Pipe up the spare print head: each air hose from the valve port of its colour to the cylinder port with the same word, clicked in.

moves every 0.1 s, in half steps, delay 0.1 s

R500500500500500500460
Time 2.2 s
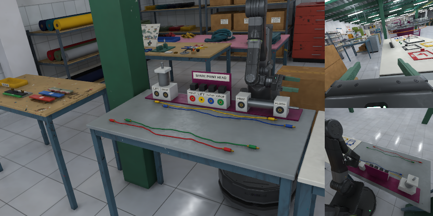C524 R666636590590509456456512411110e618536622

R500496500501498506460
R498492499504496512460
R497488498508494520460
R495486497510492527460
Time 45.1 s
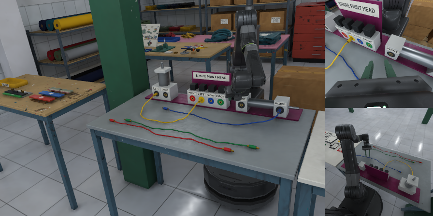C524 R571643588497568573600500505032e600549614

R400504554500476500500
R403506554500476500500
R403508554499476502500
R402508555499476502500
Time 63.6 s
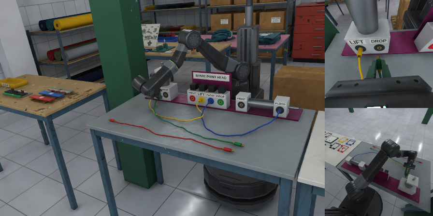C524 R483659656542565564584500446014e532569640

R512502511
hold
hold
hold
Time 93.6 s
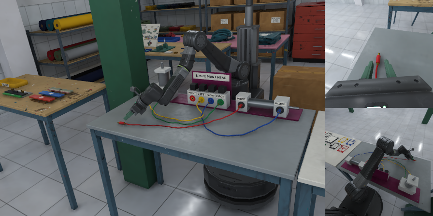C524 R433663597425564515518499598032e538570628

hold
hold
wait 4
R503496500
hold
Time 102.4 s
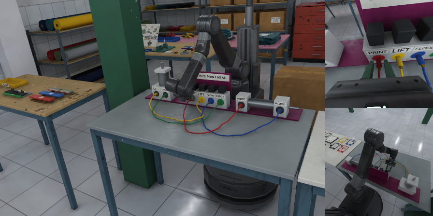C524 R529660636541565564584500446032e558553629

hold
hold
R498484496
R492466487496500502500
R488444479492500504500
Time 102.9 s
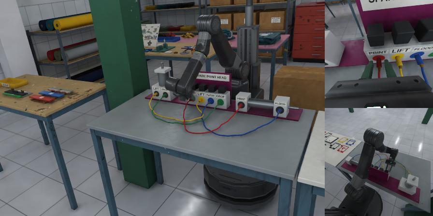C524 R528656635541566563584500446032e559551631

R486424475492500504500
R487414476494500505500
R488416482494500505500
R492432487495500504500
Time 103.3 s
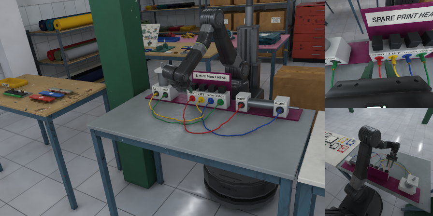C524 R524637629538572559584500446032e566545637

R496452492
R500474497
R502492501500500500500
hold
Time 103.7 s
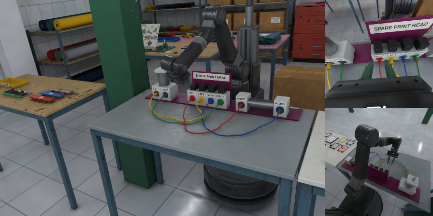C524 R524633628538572558584500446032e567543638

hold
R502498501
hold
hold
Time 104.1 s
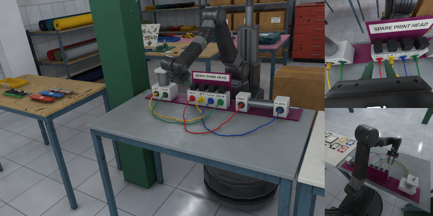C524 R524632628538572558584500446032e567543638

hold
hold
hold
hold
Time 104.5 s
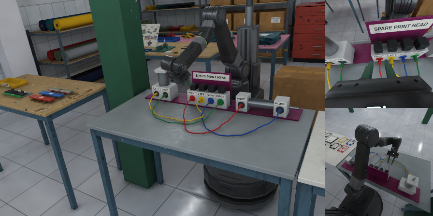C524 R524632628538572558584500446032e567543638

done
